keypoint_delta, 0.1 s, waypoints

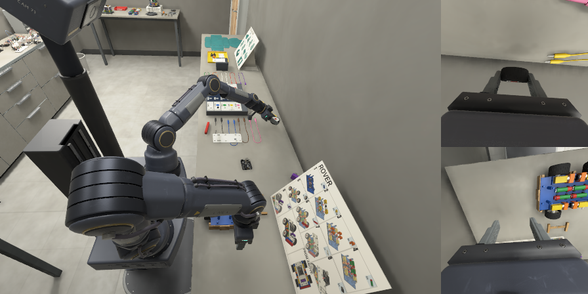R 86 661 257, 0 100 0, -3 0 100, 66. L 378 777 1022, 78 62 4, -5 0 100, 56. Base. Camera 853, 3 71 70, 100 -4 0

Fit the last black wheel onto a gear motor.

R500500499 L488470434464535489463535509 B499500500
